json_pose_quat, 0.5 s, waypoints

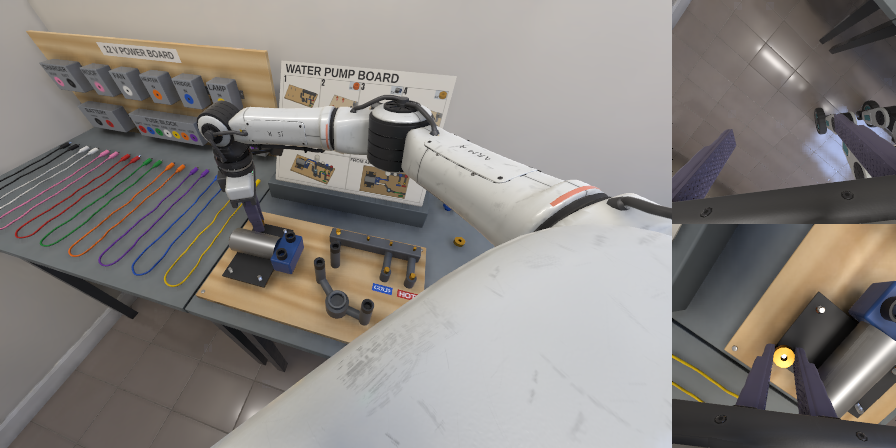R 581 -106 51, 0 0 -100, -94 35 0, 25. L 330 430 270, 0 0 -100, 0 -100 0, 128. Base. Head -34 49. Camera 134 -44 511, 54 -37 -76, -56 -83 0
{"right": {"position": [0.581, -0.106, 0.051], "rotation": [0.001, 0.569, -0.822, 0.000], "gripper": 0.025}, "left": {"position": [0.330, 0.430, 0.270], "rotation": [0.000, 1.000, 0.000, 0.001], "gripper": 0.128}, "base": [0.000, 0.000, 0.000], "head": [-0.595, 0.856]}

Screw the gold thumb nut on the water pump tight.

{"right": {"rotation": [0.001, 0.485, -0.875, -0.001], "gripper": 0.040}}
